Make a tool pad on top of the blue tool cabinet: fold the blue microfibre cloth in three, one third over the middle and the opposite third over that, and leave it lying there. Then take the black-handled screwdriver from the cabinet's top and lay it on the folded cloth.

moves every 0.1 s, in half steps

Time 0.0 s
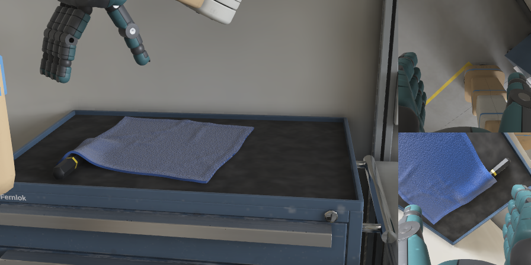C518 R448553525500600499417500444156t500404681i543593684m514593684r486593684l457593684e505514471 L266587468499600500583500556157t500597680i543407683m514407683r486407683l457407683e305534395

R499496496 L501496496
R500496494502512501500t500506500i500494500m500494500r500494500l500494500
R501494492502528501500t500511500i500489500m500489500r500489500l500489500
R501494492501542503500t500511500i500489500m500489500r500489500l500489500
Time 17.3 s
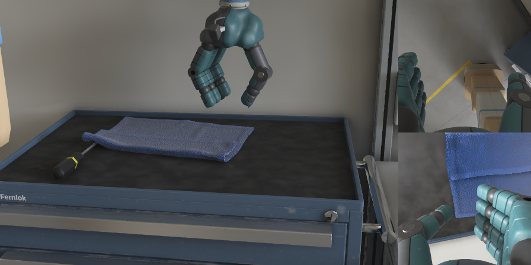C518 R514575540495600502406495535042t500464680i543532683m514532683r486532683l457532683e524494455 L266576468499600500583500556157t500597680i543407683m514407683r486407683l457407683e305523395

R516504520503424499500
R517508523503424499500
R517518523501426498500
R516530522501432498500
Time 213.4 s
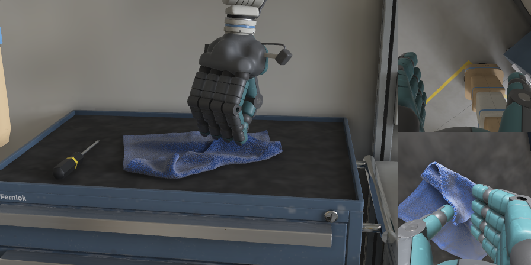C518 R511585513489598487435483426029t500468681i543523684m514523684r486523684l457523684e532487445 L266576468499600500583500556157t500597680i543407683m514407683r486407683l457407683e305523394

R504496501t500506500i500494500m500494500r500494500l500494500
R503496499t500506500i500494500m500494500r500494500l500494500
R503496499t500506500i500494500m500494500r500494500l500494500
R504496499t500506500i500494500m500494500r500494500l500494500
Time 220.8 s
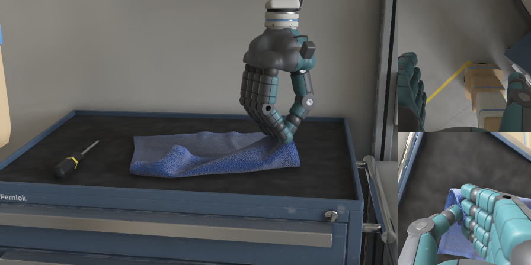C518 R533581500496599486404492473000t500484681i543504684m514504684r486504684l457504684e534464443 L266576468500600500583500556157t500597680i543407683m514407683r486407683l457407683e305523394

R502514520517526493500
R502514520516524495500
R500516517512524496500
R500518513510522497500
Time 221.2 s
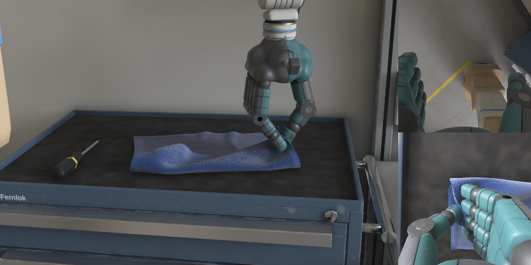C518 R533587506499600498400499494000t500484681i543504684m514504684r486504684l457504684e535469441 L266576468499600500583500556157t500597680i543407683m514407683r486407683l457407683e305523395

R502518507507518498500
R502514501503512497500
R501506498503506499500
R499498496
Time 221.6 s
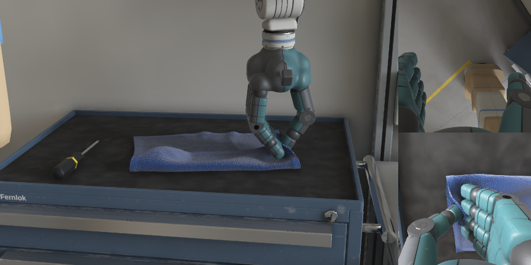C518 R533590508500600500400500502000t500484681i543504684m514504684r486504684l457504684e536476439 L266576468499600500583500556157t500597680i543407683m514407683r486407683l457407683e304523395

hold
hold
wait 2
R501496496
hold
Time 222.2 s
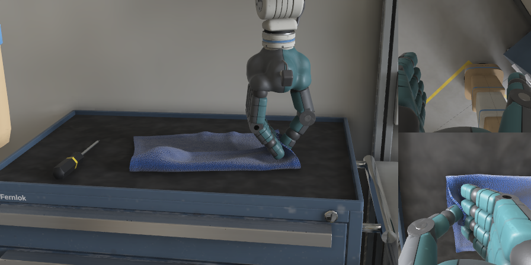C518 R533591508500600500400500502000t500484681i543504684m514504684r486504684l457504684e537476439 L266576468499600500583500556157t500597680i543407683m514407683r486407683l457407683e304523395

hold
R499494497
hold
R499494496
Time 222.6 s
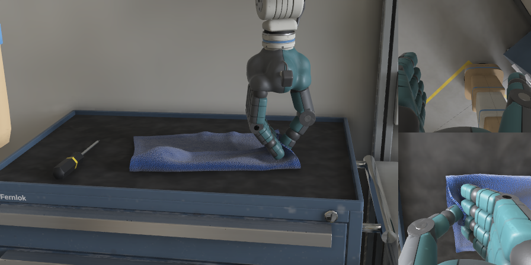C518 R533591508500600500400500502000t500484681i543504684m514504684r486504684l457504684e537477439 L266576468499600500583500556157t500597680i543407683m514407683r486407683l457407683e305523395

hold
Rt500526486i500491495m500491495r500491495l500491495
R499492496t500505495i500509499m500509499r500509499l500509499
R499490496t500481499i500526500m500526500r500526500l500526500
R499488496t500471500i500533500m500532500r500532500l500533500
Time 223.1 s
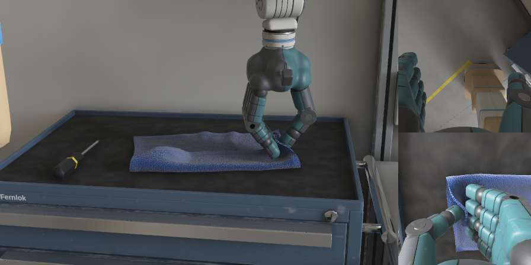C518 R533590508500600500400500502013t500480679i543519684m514519684r486519684l457519684e536476439 L266576468499600500583500556157t500597680i543407683m514407683r486407683l457407683e305523395

R499488496t500469501i500526500m500528500r500528500l500526500
Rt500480501i500517500m500517500r500517500l500517500
R502490494t500490500
R502490494
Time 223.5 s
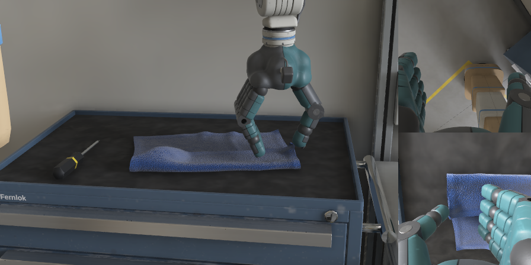C518 R533589508500600500400500502057t500457680i543540684m514540684r486540684l457540684e536474439 L266576468499600500583500556157t500597680i543407683m514407683r486407683l457407683e305523395

R499476496498502499500
R499456496496506501500
R489444496492518499500
R468444495484540499500
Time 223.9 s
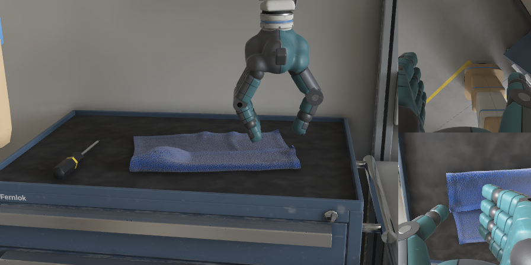C518 R532581508500600495401501513059t500456680i543541684m514541684r486541684l457541684e534465443 L266576468499600500583500556157t500597680i543407683m514407683r486407683l457407683e304523395

R449450493480558495500
R441456492484570490500
R437464491490574486500
R438470489494574485500
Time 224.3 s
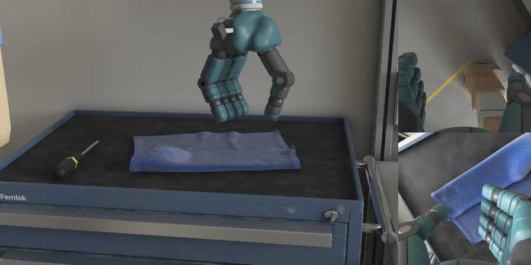C518 R519573508503599484421512560060t500456680i543541684m514541684r486541684l457541684e531464448 L266576468499600500583500556157t500597680i543407683m514407683r486407683l457407683e305523394

R441478488501576485500
R443486487505576485500
R446490485510574484500
R446494485512574485500
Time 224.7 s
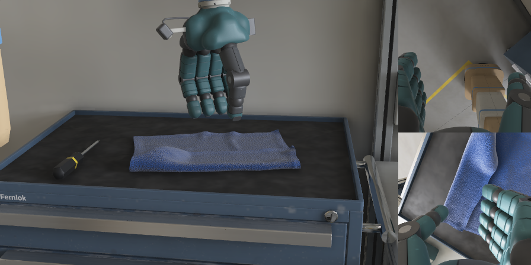C518 R508572506506599484462517591060t500456680i543541684m514541684r486541684l457541684e530464449 L266576468499600500583500556157t500597680i543407683m514407683r486407683l457407683e305523394

R446496485515574488500
R448498486518574491500
R450496487520574492500
R448496484520576496500
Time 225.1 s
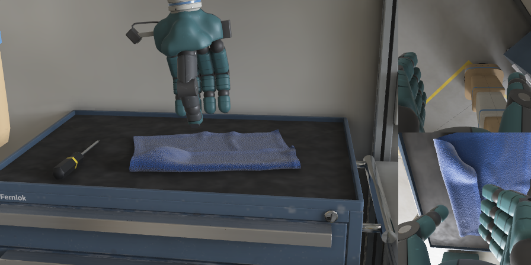C518 R494573504510599493525504597060t500456680i543541684m514541684r486541684l457541684e530464449 L266576468499600500583500556157t500597680i543407683m514407683r486407683l457407683e305523394

R448496484521576501500
R450496485520574505500
R448498486517576506500
R446502485513576506500
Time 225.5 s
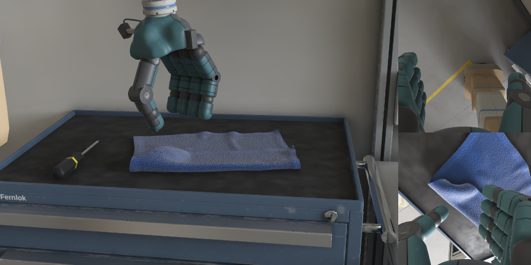C518 R483573502507600502574493567060t500456680i543541684m514541684r486541684l457541684e531467449 L266576468499600500583500556157t500597680i543407683m514407683r486407683l457407683e305523394

R446508485509574503500
R444516485504572499500
R440522484503564497500
R442526484502554494500
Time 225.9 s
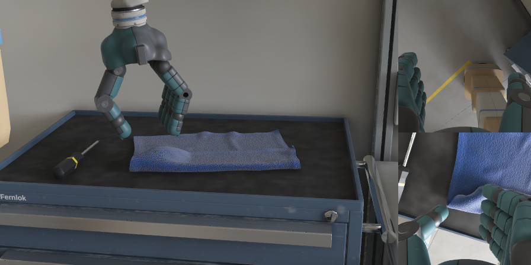C518 R470578500510599502597490522060t500456680i543541684m514541684r486541684l457541684e529499445 L266576468499600500583500556157t500597680i543407683m514407683r486407683l457407683e305523395

R448526484500544494500
R456524487500536494500
R470516490499526496500
R488504492
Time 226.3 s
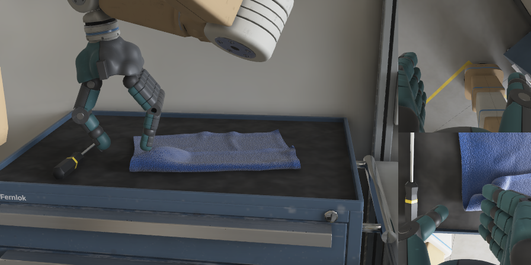C518 R462582499514599499599486498060t500456680i543541684m514541684r486541684l457541684e516524444 L266577468499600500583500556157t500597680i543407683m514407683r486407683l457407683e305523394

hold
hold
hold
hold
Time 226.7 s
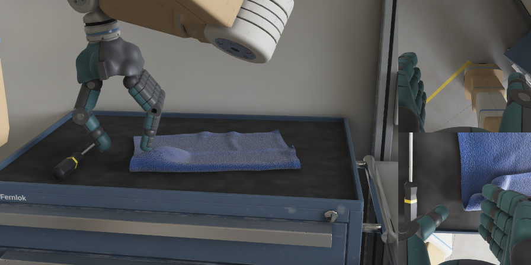C518 R462582498514599499599486498060t500456680i543541684m514541684r486541684l457541684e516524444 L266576468499600500583500556157t500597680i543407683m514407683r486407683l457407683e305523394

R499496497
R498498499
hold
hold
hold
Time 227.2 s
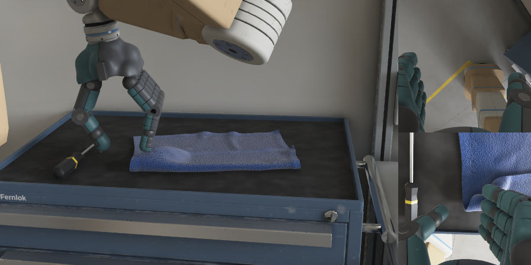C518 R462583499514599499599486498060t500456680i543541684m514541684r486541684l457541684e515525444 L266576468499600500583500556157t500597680i543407683m514407683r486407683l457407683e305523395

R510502495502498494500t500495500i500505500m500505500r500505500l500505500
R519506494502496488500t500490500i500510500m500510500r500510500l500510500
R523510493501496485500
R523510493501494485500
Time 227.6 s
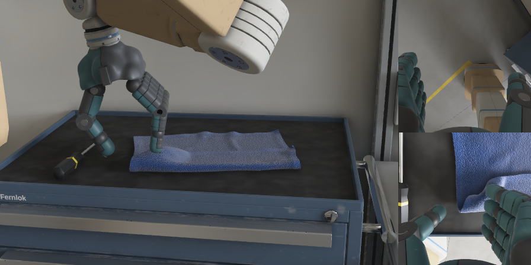C518 R465585498521598500598479500073t500450680i543549684m514549684r486549684l457549684e513528442 L266576468499600500583500556157t500597680i543407683m514407683r486407683l457407683e305523394

R522510493500494487500
R521510495499496489500
R518512496
R516512495501500496500
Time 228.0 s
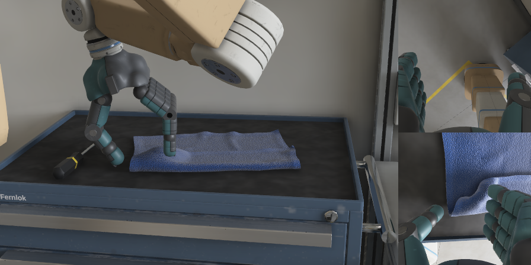C518 R469587498527596501596473503078t500447680i543551684m514551684r486551684l457551684e512531439 L266576468499600500583500556157t500597680i543407683m514407683r486407683l457407683e305523395

R516506497
R513502498
R515498499
R516496497
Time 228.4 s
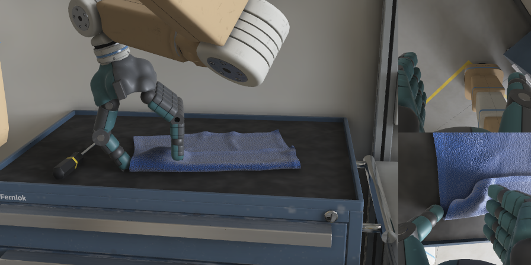C518 R473590498528596501596472503079t500446680i543551684m514551684r486551684l457551684e514530438 L266576468500600500583500556157t500597680i543407683m514407683r486407683l457407683e305523395

R514496496
R514494496
R513490498
R510486497
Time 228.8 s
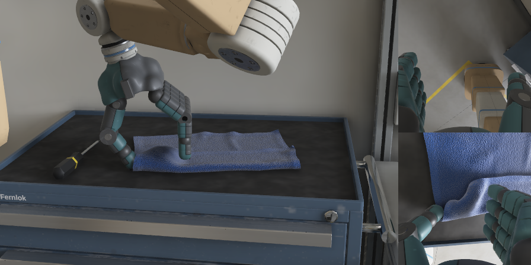C518 R476589498528596501596472503079t500446680i543551684m514551684r486551684l457551684e517526438 L266576468500600500583500556157t500597680i543407683m514407683r486407683l457407683e305523395

R508482496
R506482496
R505482498
R505484498
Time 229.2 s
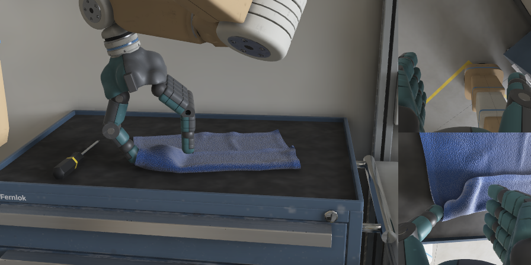C518 R478586498528596501596472503079t500446680i543551684m514551684r486551684l457551684e520522439 L266576468499600500583500556157t500597680i543407683m514407683r486407683l457407683e305523395

R503488497
hold
hold
R498492499t500503500i500497500m500497500r500497500l500497500
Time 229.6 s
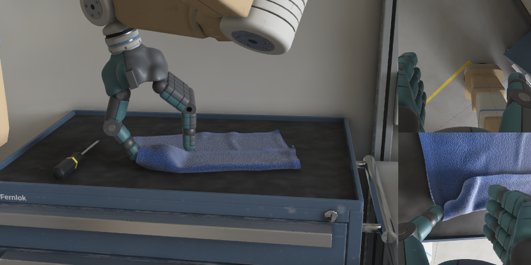C518 R478585498528596501596472503079t500446680i543551684m514551684r486551684l457551684e521521440 L266576468499600500583500556157t500597680i543407683m514407683r486407683l457407683e305523395

R497488501t500508500i500492500m500492500r500492500l500492500
R497488501t500512500i500488500m500488500r500488500l500488500
R498488499t500512500i500488500m500488500r500488500l500488500
R498488499t500512500i500488500m500488500r500488500l500488500
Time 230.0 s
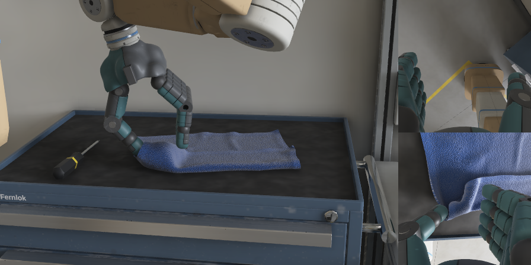C518 R477583499528596501596472503057t500456680i543539684m514539684r486539684l457539684e520520441 L266576468499600500583500556157t500597680i543407683m514407683r486407683l457407683e305523395

R500488500t500511500i500494500m500494500r500494500l500494500
R500488500t500505500i500494500m500494500r500494500l500494500
R498488499t500505500
R496488499t500503499i500497499m500497499r500497499l500497499
